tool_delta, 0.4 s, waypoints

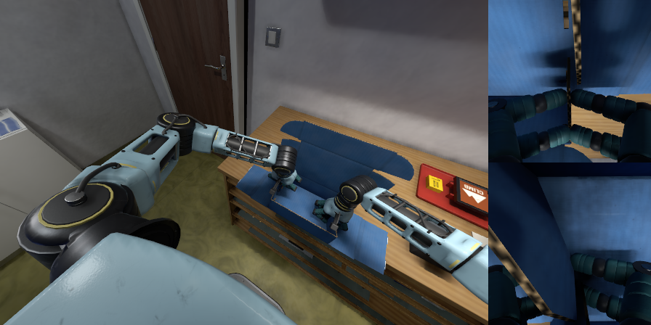R 314 611 238, -1 100 0, -83 0 56, 0, tips 19 -6 106, 19 7 106, -19 14 105, -19 -2 104. L 164 555 381, 22 92 31, -82 -1 58, 1, tips 19 8 109, 19 -9 110, -19 -6 103, -19 7 102. Base. Camera 1423, 0 76 65, 100 0 0

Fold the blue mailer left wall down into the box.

R501501510500500500501t500506498i500491495m500496498r500503499 L525527461516531492532t500517499i500483499m500484505r500516506 B500500500
